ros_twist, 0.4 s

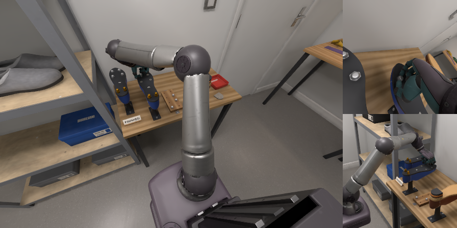R 657 31 168, 0 0 -100, 59 -81 0, 5, tips 18 32 106, 18 62 108, 6 44 64, -10 41 57, -22 40 52. Base. Camera 12 124 626, 56 -25 -79, -40 -91 0

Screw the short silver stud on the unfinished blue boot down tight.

twist: {linear: {x: 0.002, y: -0.002, z: -0.001}, angular: {x: 0.01, y: 0.03, z: 1.99}}
gripper: {position: 0.013}
thumb: {thumb_x: -0.001, thumb_y: -0.009, thumb_z: 0.001}
index: {index_x: -0.002, index_y: 0.009, index_z: 0.000}
middle: {middle_x: 0.000, middle_y: -0.002, middle_z: 0.008}
ring: {ring_x: 0.001, ring_y: -0.002, ring_z: 0.005}
little: {little_x: 0.002, little_y: 0.000, little_z: 0.003}
cmd_vel: {linear: {x: 0.000, y: 0.000}, angular: {z: 0.000}}
